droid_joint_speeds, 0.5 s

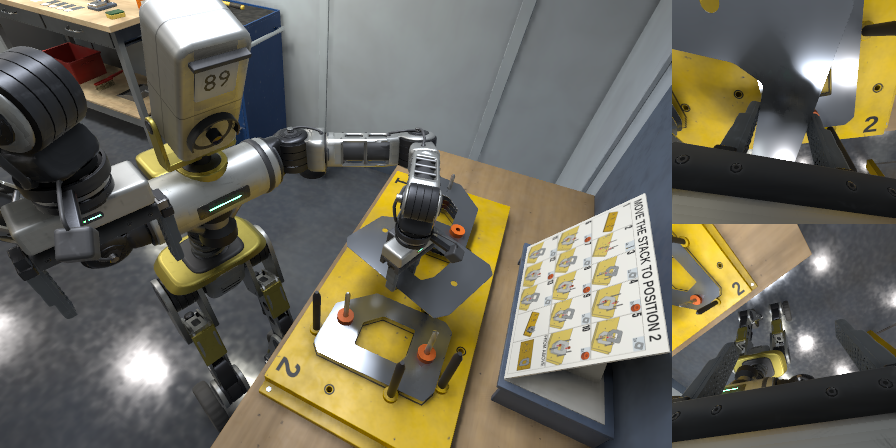R joints -12 147 50 81 146 -114 36, 332 -229 466, 0 0 -100, 0 -100 0, 110. L joints 95 48 -78 104 -83 104 56, 430 207 184, 0 0 -100, -1 -100 0, 53. Torso joints 422. Base. Camera 675 -241 814, -50 50 -70, 68 73 4

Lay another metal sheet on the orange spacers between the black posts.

[0.00, 0.00, 0.00, 0.00, 0.00, 0.00, 0.00, 0.00, 0.02, -0.69, -0.12, -0.64, -0.11, -0.11, 0.69, 0.64, 0.000, 0.000, 0.000, 0.000]
